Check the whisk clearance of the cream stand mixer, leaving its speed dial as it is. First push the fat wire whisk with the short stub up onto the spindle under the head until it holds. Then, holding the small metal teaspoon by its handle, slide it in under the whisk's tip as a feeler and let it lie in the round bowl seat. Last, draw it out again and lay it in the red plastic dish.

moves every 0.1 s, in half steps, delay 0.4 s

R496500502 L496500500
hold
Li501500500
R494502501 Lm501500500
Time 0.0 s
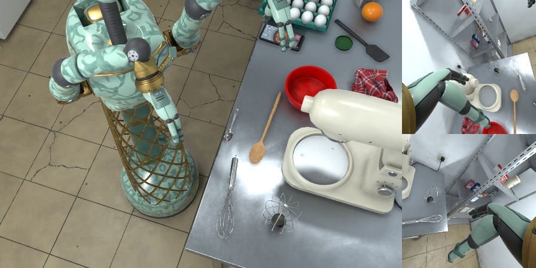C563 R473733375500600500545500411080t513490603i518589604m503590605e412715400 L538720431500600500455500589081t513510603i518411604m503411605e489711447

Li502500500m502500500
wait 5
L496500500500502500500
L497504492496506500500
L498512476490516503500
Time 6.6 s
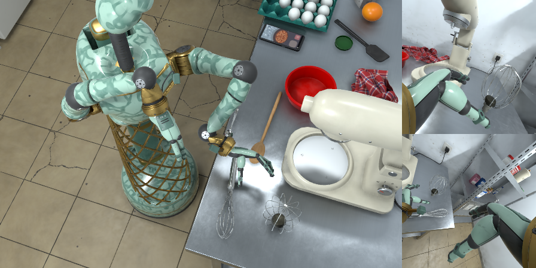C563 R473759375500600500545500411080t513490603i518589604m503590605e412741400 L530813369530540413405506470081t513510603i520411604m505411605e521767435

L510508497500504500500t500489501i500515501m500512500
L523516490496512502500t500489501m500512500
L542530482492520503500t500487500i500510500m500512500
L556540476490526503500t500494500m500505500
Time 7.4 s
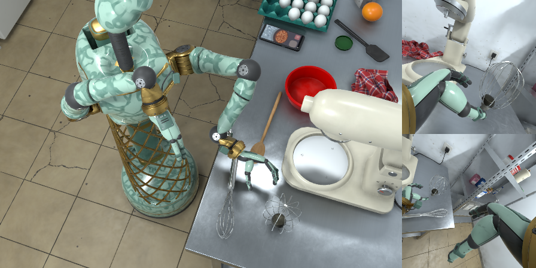C563 R473759375500600500545500411080t513490603i518589604m503590605e412741400 L539819365517536408401503483057t513496604i520428605m505425605e526773439

L504532457t500503500i500498500m500501500
L498528458m500497500
L496524462500500500500m500498500
L497520468
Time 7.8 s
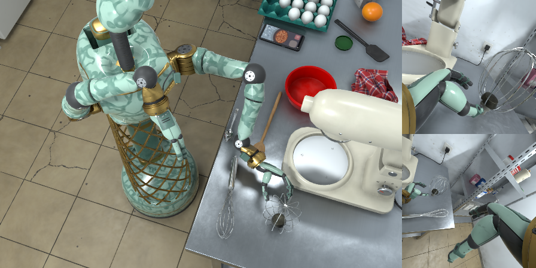C563 R474759375500600500545500411080t513490603i518589604m503590605e412740400 L547828357504533406400500496039t513484604i520434606m505432605e527781438

L497514474t500501500
L498508478
L499504486
L497500492
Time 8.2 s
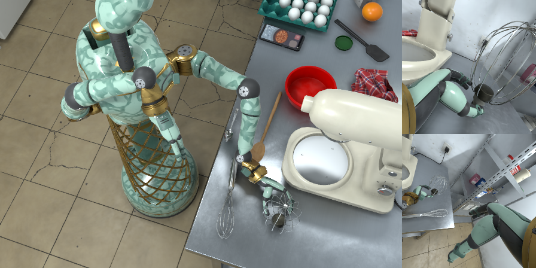C563 R473759375500600500545500411080t513490603i518589604m503590605e412740400 L548834348503533406400500496051t513492605i520429606m505429605e523786430

hold
hold
Lt500499500m500501500
L494498503t500495500i500505500m500505500
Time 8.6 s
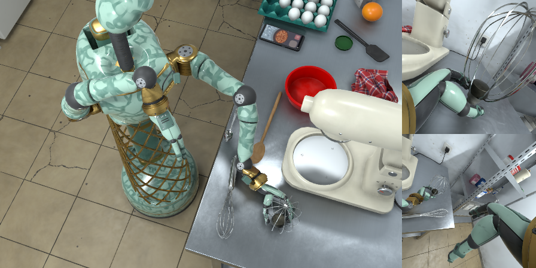C563 R473759375500600500545500411080t513490603i518589604m503590605e412740400 L548835344504533406400500496051t513493605i520429606m505429605e521789427

hold
L494498501t500495500m500505500
Lt500496500i500505500m500505500
L496498502t500496500i500505500m500505500
Lt500496500i500506500m500505500
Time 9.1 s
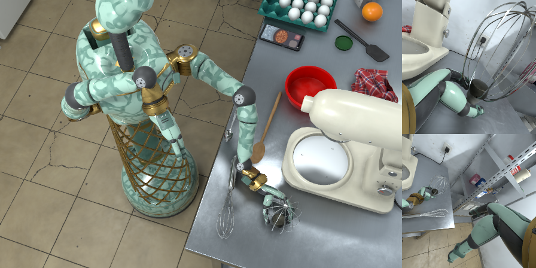C563 R473759375500600500545500411080t513490603i518589604m503590605e412740400 L547835344503533406400500496045t513490605i520432606m505432605e521789427

Lt500496500i500506500m500505500
Lt500496500i500506500m500505500
Lt500495500i500506500m500505500
Lt500495500i500501500m500505500
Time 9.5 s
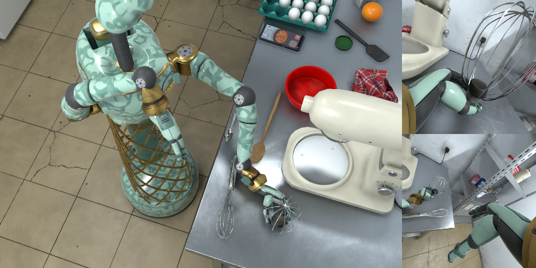C563 R473759375500600500545500411080t513490603i518589604m503590605e412740400 L547835344503533406400500496036t513486605i520437606m505437605e521789426

Lt500498500i500502500m500501500
Lt501488497i499507498m500504498
Lt502477493i498513496m500509496
Lt502474491i498515495m500511495
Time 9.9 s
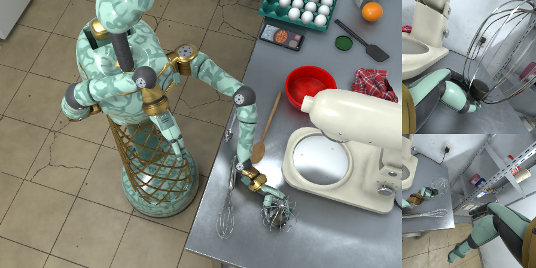C563 R473759375500600500545500411080t513490603i518589604m503590605e412740400 L547835344504533406400500496028t513482605i520442606m505443605e521788427

Lt502474491i498516495m499511496
Li498517495
Lt503474491m499511496
Lt503473490
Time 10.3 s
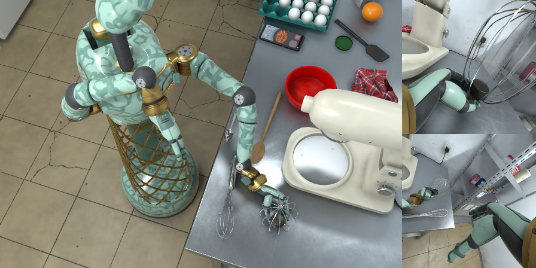C563 R473759375500600500545500411080t513490603i518589604m503590605e412740400 L547835344503533406400500496024t513480604i520443606m505445604e521789426

L498496502t503472490i498518494
L496490502t503472489
L496480502t504471489i497518494m500511496
L496460502502502496500
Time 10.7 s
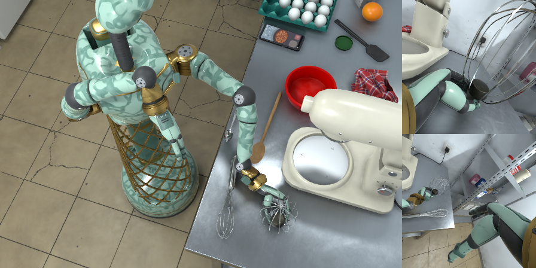C563 R473759375500600500545500411080t513490603i518589604m503590605e412740400 L547835344504533406400500496023t513480604i520443606m504446604e521789427

L496440502503506490500
L496430504508510479500
L496428504513516467500
L498434504516520456500
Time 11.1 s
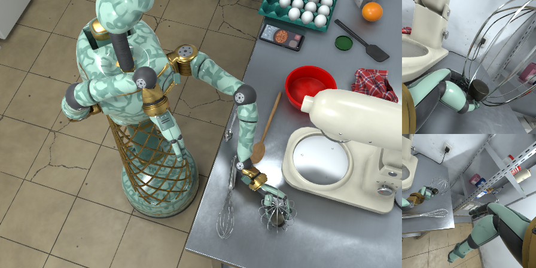C563 R474759375500600500545500411080t513490603i518589604m503590605e412740400 L547831344503534406400501497023t511480604i520443606m505445605e521785428

L501442506517520452500
L499448508519520448500
L499450510519518446500
L499452512517516446500
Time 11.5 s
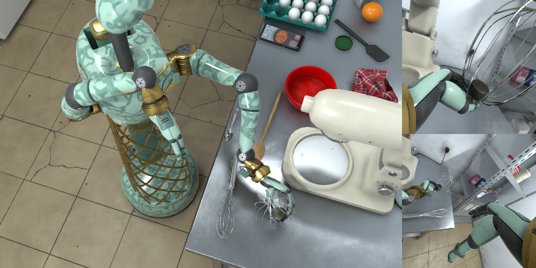C563 R473759375500600500545500411080t513490603i518589604m503590605e412740400 L547816344502541409403524509023t511480604i520443606m505445605e522775431

L499454514517516446500t506471489
L499458514517514446500
L502460516515512446500
L504464518515510444500
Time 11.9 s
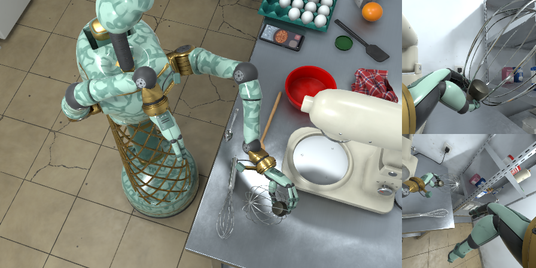C563 R473759375500600500545500411080t513490603i518589604m503590605e412740400 L548806346509552415423557527023t511480604i520443606m505445605e521767435

L504468520515508444500
L504470520513508445500e499490510
L504472522512506443500e499492508
L506476523512504443500
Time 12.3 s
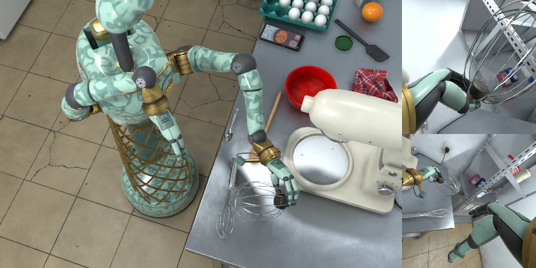C563 R473759375500600500545500411080t513490603i518589604m503590605e412740400 L550798350523555420455579542023t513480604i520443606m505446605e519761438

L506478523512502443500
L506480523512502443500
L507484525510500443500
L507488525510498443500
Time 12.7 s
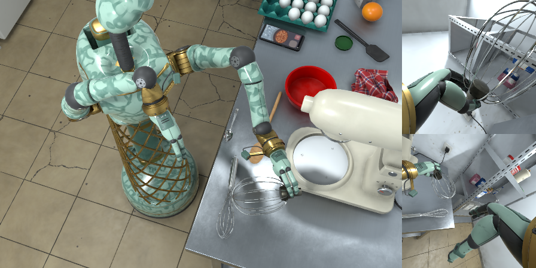C563 R473759375500600500545500411080t513490603i518589604m503590605e412740400 L553792354543549424494586551023t513480605i520443606m505446605e518758441

L509488525510498443500
L509490527508498443500
L507492529508496443500
L507496529508494443500
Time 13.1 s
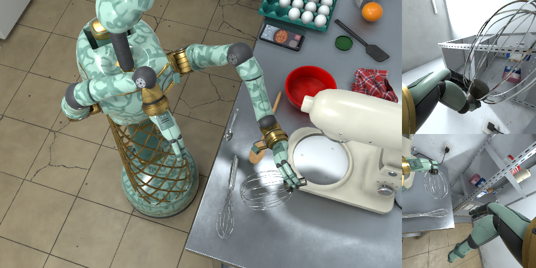C563 R473759375500600500545500411080t513490603i518589604m503590605e412740400 L556788360561532427531575558023t513480605i520443606m505446605e516755442

L507496529508494443500
L507498529506492443500
L507498529506492443500
L509500533507492447500
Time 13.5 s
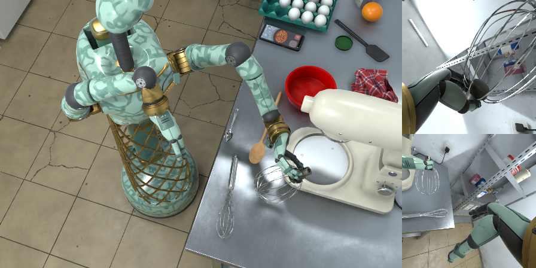C563 R473759375500600500545500411080t513490603i518589604m503590605e412740400 L559785366571507430557551564023t514480605i520443606m505446605e515754441

L512500537505492453500
L520502542503494468500
L527506548500496482500
L531510549499498492500e528522521
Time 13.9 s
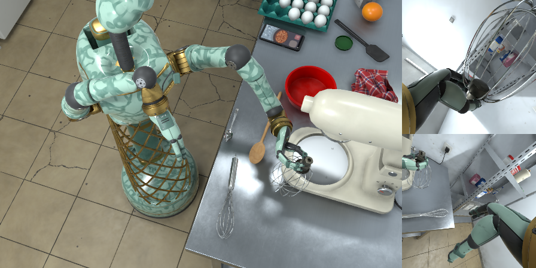C563 R473759375500600500545500411080t513490603i518589604m503590605e412740400 L561785372572479434569520569023t514480605i520443606m505446605e515756439

L533514547e528524523
L528516541
L524516536t502471488i498519493m500509496
L519514532
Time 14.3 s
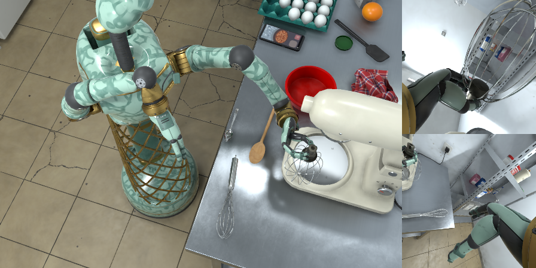C563 R473759375500600500545500411080t513490603i518589604m503590605e412740400 L567786382569468436570507571023t514480605i520443606m505446605e519758442

L519508532
L517504530
L515500527500498500500
L508498517
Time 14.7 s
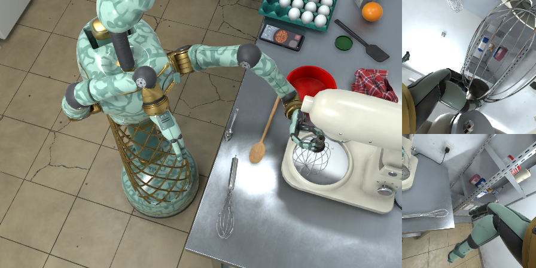C563 R473759375500600500545500411080t513490603i518589604m503590605e412740400 L574790390569468436570507571023t514480604i521443606m505446605e524763446

L503498512
hold
hold
hold
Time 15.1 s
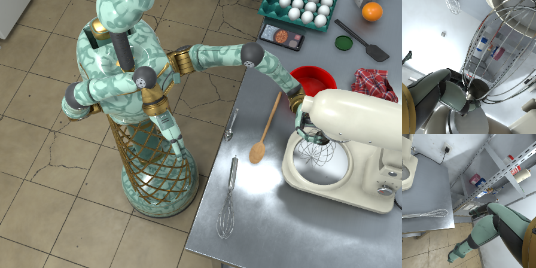C563 R473759375500600500545500411080t513490603i518589604m503590605e412740400 L578790395570468436569507572023t513480604i521443606m505446605e526765449

hold
hold
hold
hold
L494494503500500498500
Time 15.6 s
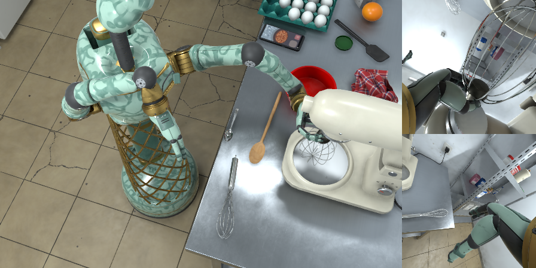C563 R473759375500600500545500411080t513490603i518589604m503590605e412740400 L578791396570468436569508572023t513480604i521443606m505446605e526765449

L494490501498500496500
L494490501496500496500
L494490503496500496500
L494488503
L496488502
L494490501
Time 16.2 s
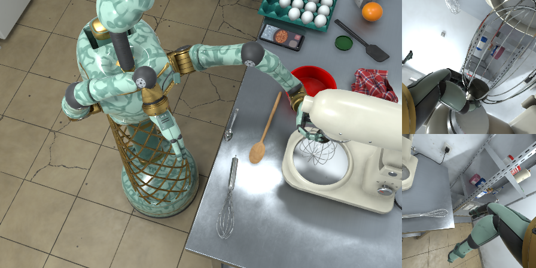C563 R473759375500600500545500411080t513490603i518589604m503590605e412740400 L578789396569466437569508572023t513480604i521443606m505446605e526765449

L494490501
hold
L494492503
hold
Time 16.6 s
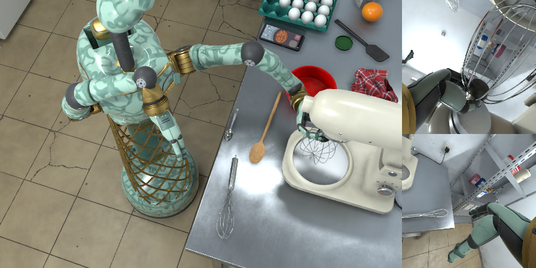C563 R474759375500600500545500411080t513490603i518589604m503590605e412740400 L578788396569465437569508572023t514480604i521443606m505446605e525764449

hold
L496490502502500496500t503467486i496522491m500512495
L496486502503500494500t504461481i495526489m499515493
L496484502505500489500t504460480
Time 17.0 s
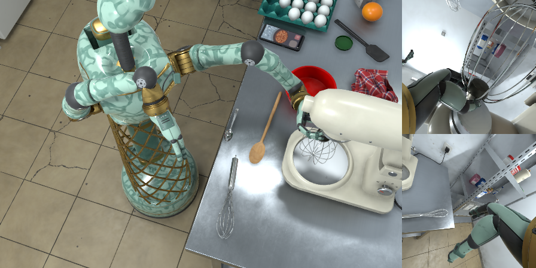C563 R474759375500600500545500411080t513490603i518589604m503590605e411740400 L578787396569465437569508572023t514480604i521443606m505446604e525763449

L496480504505500487500i494526488
L494476505505500489500t503460479
L492476505503500492500i495524490m499517491
hold
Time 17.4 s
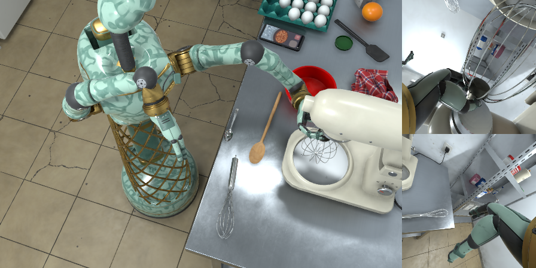C563 R474759374500600500545500411080t513490603i518589604m503590605e411740400 L579786396568464436569503572022t515479604i523443606m506446604e525762449

L494484503
Li488523492m498517492
hold
hold
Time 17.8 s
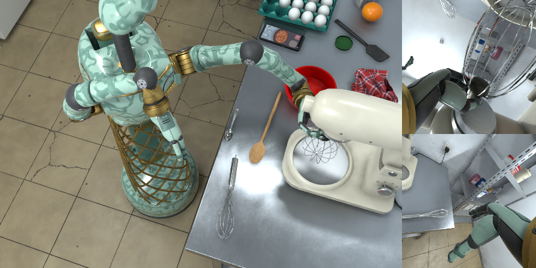C563 R474759374500600500545500411080t513490603i518589604m503590605e411740400 L578784397566463434570496572022t519479604i526443606m506447604e524761449

L496488500494500501500
L494484499486500505500t499463480i496527489
L494482499485500508500
L494482499485500508500
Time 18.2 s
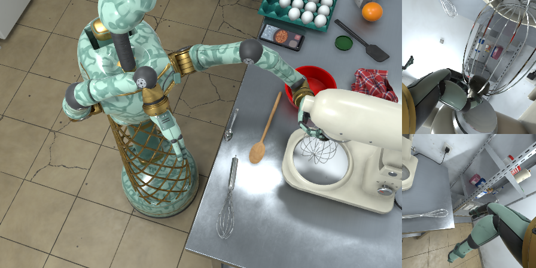C563 R474759375500600500545500411080t513490603i518589604m503590605e411740400 L578784397566462435569496572021t520477603i521440606m504446604e524761449

L494482499488500505500
hold
hold
hold
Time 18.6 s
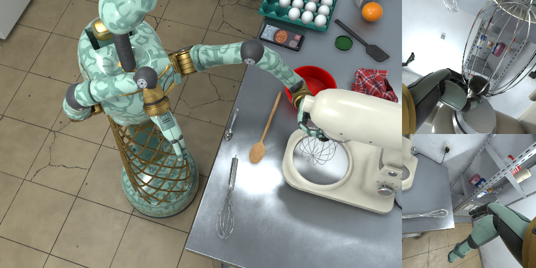C563 R474759374500600500545500411080t513490603i518589604m503590605e411740400 L578784396568461438569505572022t520477603i519441606m504446604e524762450

L496486500
L496492500
L494498501
L494504501
L496508502
L496512502
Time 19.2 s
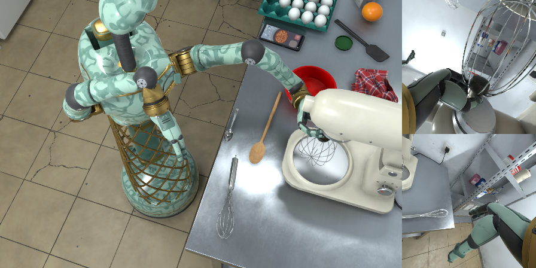C563 R474759374500600500545500411080t513490603i518589604m503590605e411740400 L578784396568461438569507572022t520478603i519441606m504446604e525762450

hold
hold
L496506502500500502500
R498502500
